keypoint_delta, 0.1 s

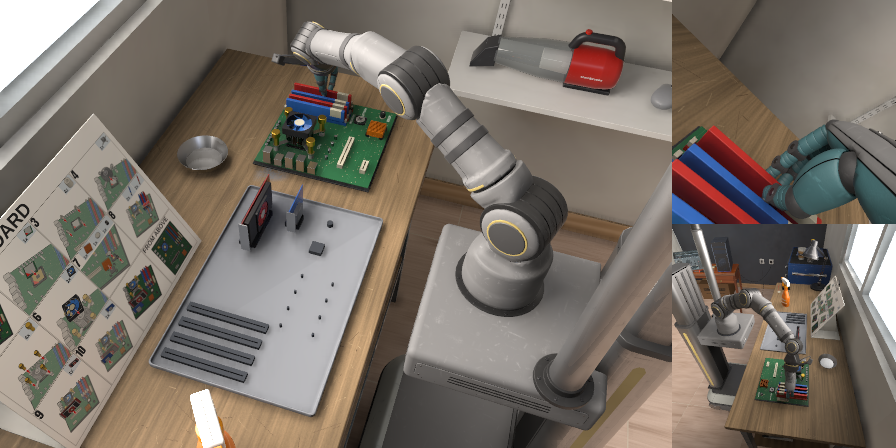R 6 868 1139, 1 100 1, 38 -2 93, 3, tips 13 32 104, 21 46 106, 6 47 105. Base. Camera 926, 2 76 65, 100 -3 0

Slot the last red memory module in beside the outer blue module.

R500507500502500504498501496t502510496i498493497m499496498 B500500500
